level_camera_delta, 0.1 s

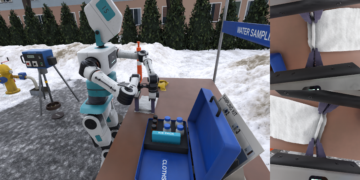R -16 652 1066, -1 100 0, -19 0 -98, 10. L 105 653 1032, 0 100 -1, 19 0 98, 3. Base. Camera 667, -2 42 91, 100 5 0

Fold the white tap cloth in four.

R500503499500500500497 L500504501500500500501 B500500500
